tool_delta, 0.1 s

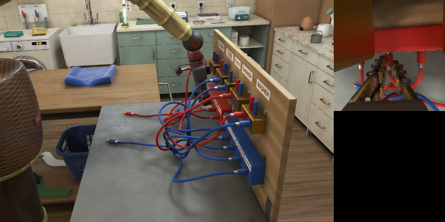R 142 547 1220, 19 97 15, 7 14 -99, 16. Base. Camera 664, -2 44 90, 100 4 0

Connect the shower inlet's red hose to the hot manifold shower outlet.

R516496502490504498484 B500500499
